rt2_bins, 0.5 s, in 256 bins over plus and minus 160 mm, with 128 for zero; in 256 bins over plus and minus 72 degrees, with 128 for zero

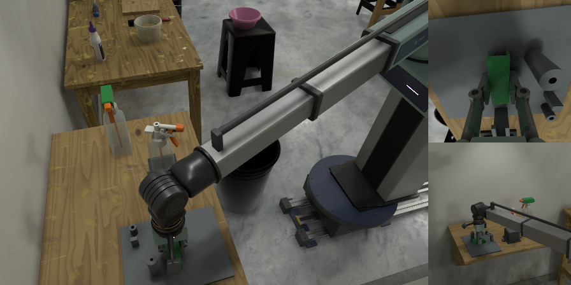R 945 373 830, 0 0 -100, 100 -5 0, 26. Camera 954 719 1543, -20 -67 -72, -96 28 1

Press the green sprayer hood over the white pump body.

0 129 124 172 128 128 139 252
